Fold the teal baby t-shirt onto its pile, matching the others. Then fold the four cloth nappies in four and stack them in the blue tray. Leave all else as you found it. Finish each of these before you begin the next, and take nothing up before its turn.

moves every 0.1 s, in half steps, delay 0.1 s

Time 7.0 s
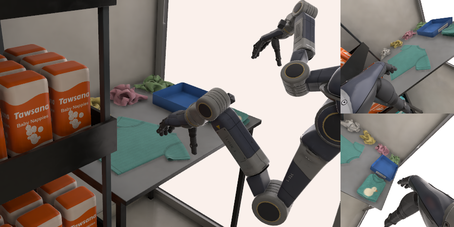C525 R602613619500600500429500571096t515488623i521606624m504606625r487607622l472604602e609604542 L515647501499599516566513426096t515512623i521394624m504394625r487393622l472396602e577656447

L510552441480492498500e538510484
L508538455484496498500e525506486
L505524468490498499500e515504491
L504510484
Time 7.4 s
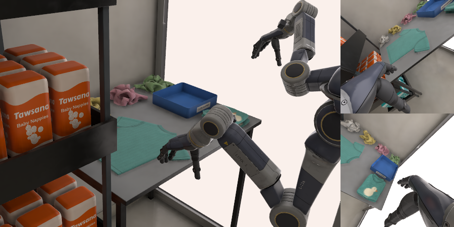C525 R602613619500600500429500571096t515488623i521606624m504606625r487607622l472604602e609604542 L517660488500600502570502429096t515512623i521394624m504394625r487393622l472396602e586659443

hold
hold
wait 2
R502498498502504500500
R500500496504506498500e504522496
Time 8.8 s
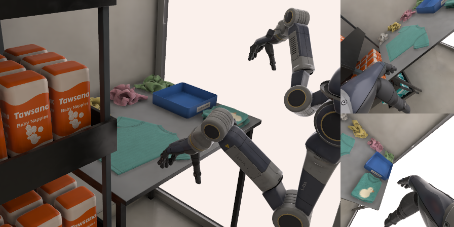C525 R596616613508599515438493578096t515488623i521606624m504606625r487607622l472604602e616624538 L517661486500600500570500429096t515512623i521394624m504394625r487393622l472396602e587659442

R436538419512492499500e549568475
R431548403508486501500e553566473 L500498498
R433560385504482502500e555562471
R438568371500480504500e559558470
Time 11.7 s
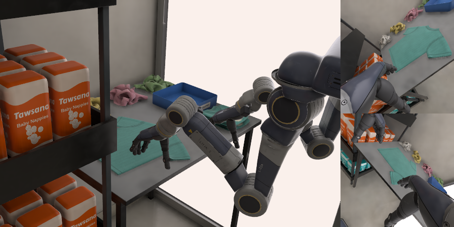C525 R549661536500600500410500543096t515488623i521606624m504606625r487607622l472604602e632658536 L493661505500600500570500429096t515512623i521394624m504394625r487393622l472396602e563659461

B550506500
B544505500
B536505500
B526504500
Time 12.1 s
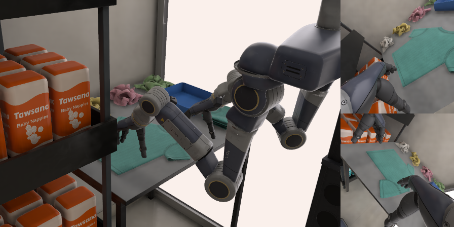C525 R531661550501600500410501543096t515488623i521606624m504606625r487607622l472604602e615658550 L475661519500600500570500429096t515512623i521394624m504394625r487393622l472396602e545659475

B516502500
hold
hold
R504504496t500501501i500499501m500498500r500498500l500499501 L504502498t500499500i500501500m500502500r500502500l500501501 B500500500
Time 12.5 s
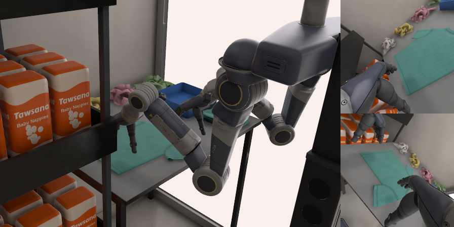C525 R525661554501600500410501543096t515488623i521606624m504606625r487607622l472604602e608658555 L469661523500600500570500429096t515512623i521394624m504394625r487393622l472396602e539660480

R498512496t500505501i500498501m500499500r500494500l500496502 L500510500t500495501i500502501m500501500r500506500l500504502
R494516499t500519504i500491503m500494501r500495500 L494516503t500481504i500510503m500506501
R494514497t500506501i500493501m500495500r500495500l500498501 L496516502t500494501i500507501m500505500r500505500l500502501
R499512494r500496500 L500514498500502500500i500505500r500504500
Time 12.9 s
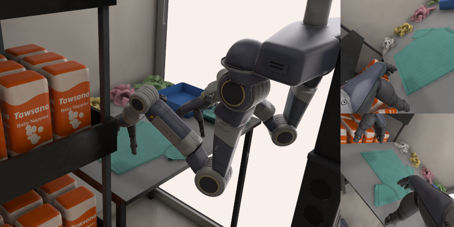C525 R524663554501600500410500543094t515494625i521602625m504604626r488602622l472601604e609659554 L469663523500600500570500429094t515506625i521397625m504396625r488398622l472399604e540660479

R501512492500502500500t500498499i500499499m500496500r500495500l500497502 L502512496t500502499i500499499m500504500r500505500l500503502
R501512494t500501499i500498499m500495500r500496500l500495502 L500510498t500499499m500505500r500504500l500505502
R498512496t500503500i500497500r500495500l501494503 L498512500t500497500i500499498r500505500l500506503
R498514496t500503500i500496500m500496500r500496500l500499501 L498514500t500497500i500502498m500504500r500504500l500501501
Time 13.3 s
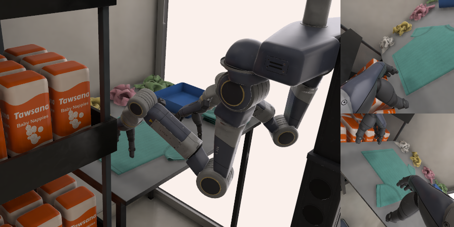C525 R524666552501600500410501544084t515498625i521596626m504598626r488596622l472598606e610659554 L468666523500600500570500428083t515502625i521406627m504402626r488404622l472402606e541660478

R498514496t500504500i500495500m500495500r500495500l500495502 L500514500t500496500i500492498m500505500r500505500l501505502
R498512496r500496500l500496501 L500512498m500505500r500504500l501504501
R499512494500502502500t500503500i500496500m500495500r500495500l500495502 L500510498t500497500m500505500r500505500l500505502
R499512494t500503500i500495500m500495500r500496500l500498500 L498512500500502502500t500496500m500505500r500504500l499502500
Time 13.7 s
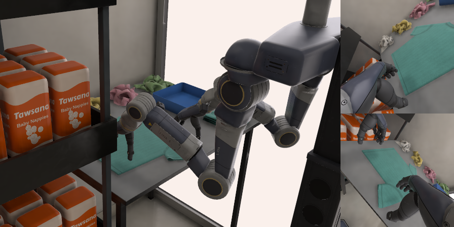C525 R523669552501600500410501544074t515503625i521590625m504592626r488591622l473590609e611659553 L468669523500600500570499428079t515497625i521398625m504408625r488409621l473410609e542660477

R498512496t500504500i500495500m500495500r500495500l500497500 L498512500m500505500r500505500l499503500
R498514496i500495500m500495500r500496500 L500512498t500497500m500505500r500504500l500503500
R499514494t500504500i500495500m500495500r500495500l500496500 L500512498t500497500m500505500r500505500l500505500
R499512494t500504500i500495500m500495500r500495500 L500514500t500497500m500505500r500505500
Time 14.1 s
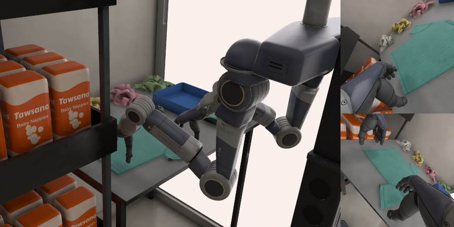C525 R522672551500600500410500544064t515506625i521585625m504586626r488585622l473586609e613660552 L467672523500600499569500428073t515494625i521397625m504414626r488415621l472414609e543660476

R498512496t500507500i500495500m500495500r500495500l500496500 L500512500t500493500m500505500r500505500l500504500
R498512496t500504500i500495500m500495500r500496500l500496500 L500512500502502500500t500491500m500505500r500504500l500503500
R499512494500502500500t500507500i500495500m500495500r500495500l500496500 L498512500t500494499i500505501m500502499r500494500l500494500
R499514494t500504500i500496500m500495500r500495500l500496500 L498512498t500499500i500503501m500503500r500503500l500502500
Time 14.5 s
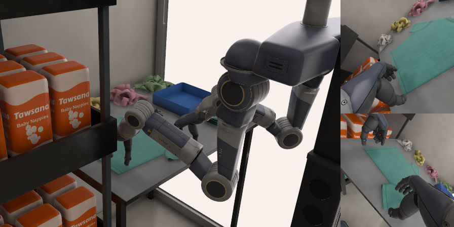C525 R521675550500600500410500544052t515512625i521579625m504580626r488579622l473581609e613660552 L466675523500600500569500427064t515487625i521397625m504420626r488421622l472419609e544661475

R498514496t500504500i500495500m500494500r500495500l500496500 L500512498t500497500i500510500m500505500r500505500
R498512496t500504500i500495500m500495500r500496500l500496500 L500514498i500510499r500511500l500510500
R498512496t500505500i500495500m500494500r500495500l500496500 L500512500t500493500i500509499m500505500r500505500l500509500
R498514496t500505500i500496500m500495500r500495500l500496500 L498512500500502500500t500491500i500509499m500505500r500505500l500504500
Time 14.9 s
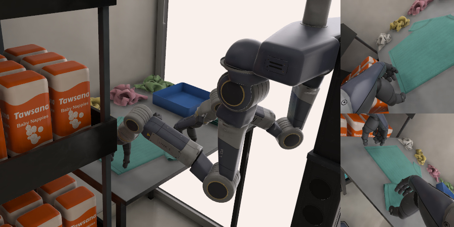C525 R521678548500600500411500545041t515517625i521573625m504573626r488573622l473576609e614660551 L466678523500600500568500427052t515483625i521408626m504426625r488425622l472422609e545661474

R499512494500502502500t500505500r500497500l500496500 L498512500t500497500i500512500m500505500r500504500l500504500
R500506496t500504499i500498499m500498499 Lt500497500i500512500
R502502498500500500500t500512498i500493499m500497499 Lt500498500i500512500
Rt500502500i501500500m499500500 Lt500498499i500506500
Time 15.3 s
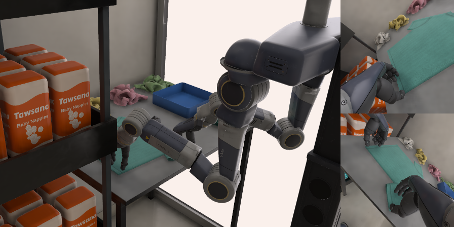C525 R520681548500600500411500546030t515523625i521568625m504568625r488569622l473571609e615660551 L465681523500600500568500426036t515477625i521421625m504431625r488430622l472428610e545661474

Rt500504499i500499500m500499500 Lt501487497i500505499m500504499
Rt500496501i500503501m500502501 L504500500t499498500i500503500m500501500r500501500l500502500
R506506501m500501500 L506506501i500504500
R512512501 L510512501t499503501m500501500r500503500l500502500
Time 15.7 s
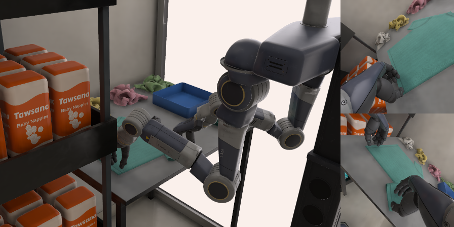C525 R520681548500600500411500546024t515528624i521567625m504567625r488569622l473571609e615660551 L465681523500600500568500426023t516469623i521428625m504434625r488431622l472429610e546661474

R514514501 L512514501i500504500m500501500
R512512501 L512514501t500499500i501500500
R508510501 L508512501t501490498i500504499m500502499
R504508500 L504508500t500499500i500501500m499500500
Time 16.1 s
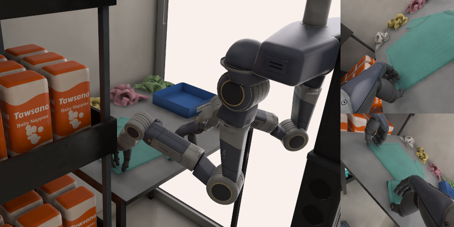C525 R522684548500600500411500546028t515525625i521568626m504568625r488569622l473571609e618661549 L467684523500600500568500426024t515472624i521432625m504434625r488434622l472431610e548661472

R502508498 L500506500t501492498i500505499m500502499r500504500l500505500
R502508498 L500508500t499505501i500501501m500499501r500499500l500501500
L502506498i500500501r500499500
Ri500501500 L504506498498498500500
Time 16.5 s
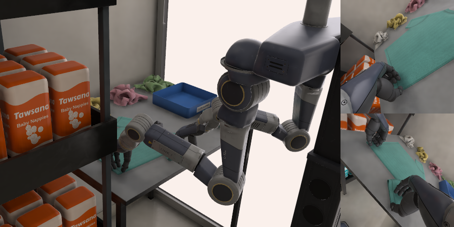C525 R522685548499600500411500546028t515525625i521568626m504568625r488569622l473571609e619661549 L467685524500600501568501426015t516466623i521436624m504436624r488436622l472434610e548661472

L502506498t500504501m500498501
Li500498501
Rm500501501
Ri500501500 Lm500498501
Rt500503499i500498499m501500500r500494500l500494500 Lt500497499i500501500m499500500r500506500l500506500
Rt501511497i500494498m500498499 Lt501492498i500504499m500501499r500507500
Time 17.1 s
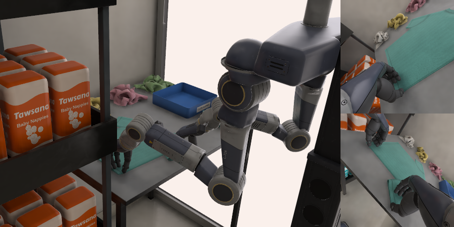C525 R522685548499600500411499546028t515525624i521568625m504568625r488569622l473571609e619661549 L467685524499600500568501427022t515472624i521436625m504435625r488434622l472432610e548661472

R502506498t501518495i500491498m500496499 L502508496t501488497i500506498m500503499
R502506498t502522493i500489497m500494498r500498500
Rt503524490i499487496m500493498l500499500 Lt501488496i500507498m500503499
Rt502518492i499489497m500494499r500498500l500498500 Lt502484494i500509498m500504499l501501500
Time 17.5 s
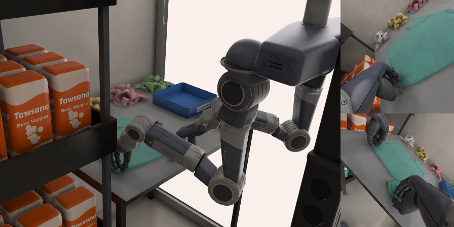C525 R522686548500600500411500546005t516542620i521560623m504564624r488563622l473565609e619661549 L467686524499600500568501427008t516462622i521441624m504438624r488441622l472438610e549661472

Ri499489497m500495499r500497500l500497500 Lt502484493i499509497m500505499r500501500
Rt502514494i500488497r500496500l500496500 Lt502484492i499510496m500505499r500502500l500502500
Rm500496499r500496500l500496500 Lt502483492i499512496m500505499r500503500l500503500
Rt502513495m500497500r500497500l500497500
